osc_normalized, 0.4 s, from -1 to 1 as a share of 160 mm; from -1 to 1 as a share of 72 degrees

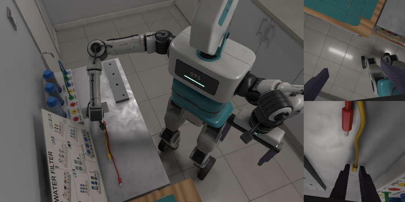R 386 -452 868, -36 -61 -71, 86 -51 0, 23. L 325 297 1228, 0 0 -100, 0 -100 0, 128. Base. Camera 770 267 1962, -46 -36 -81, -63 78 0

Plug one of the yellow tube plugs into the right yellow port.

[0.000, 0.000, 0.000, 0.000, 0.000, 0.000, 1.00, 0.000, 0.000, 0.000, 0.000, 0.000, 0.000, -1.00, 0.000, 0.000, 0.000]
